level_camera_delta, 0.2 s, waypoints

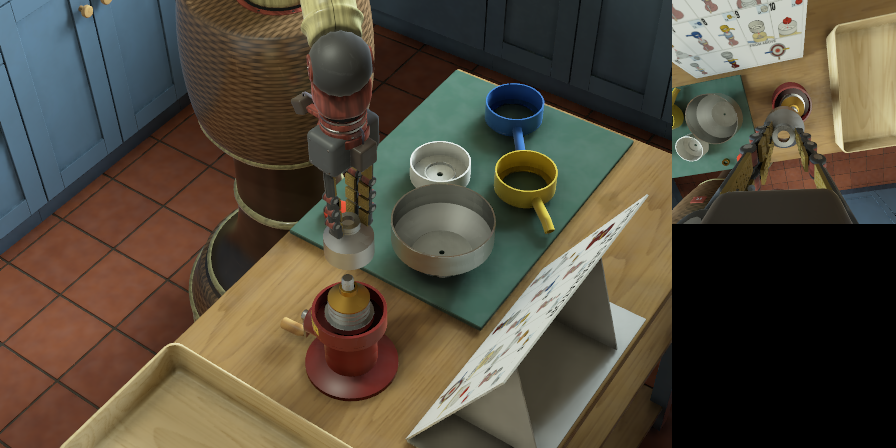R -30 1138 1134, 0 100 2, -70 1 -71, 34. Camera 1444, -3 71 70, 100 4 0

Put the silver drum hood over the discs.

R497508474499500500496
